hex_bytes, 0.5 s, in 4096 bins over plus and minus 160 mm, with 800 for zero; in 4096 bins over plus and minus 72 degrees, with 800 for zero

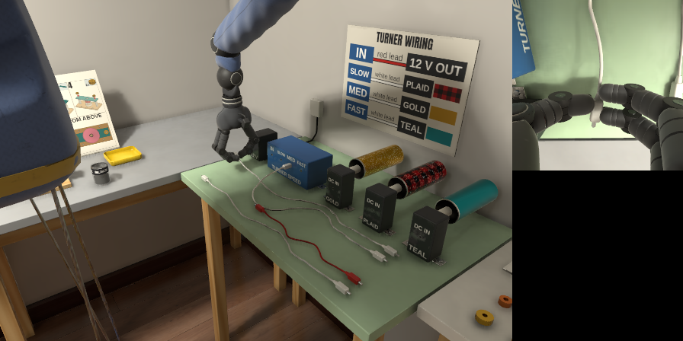R -72 539 1169, 4 100 2, -88 4 -47, 4, tips 0 -15 158, 15 10 159, -15 13 160. Base. Camera 586, -1 45 89, 100 2 0

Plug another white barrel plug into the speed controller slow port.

ACA7457948CF89FC7DFFF800800800800800800800800800800800800
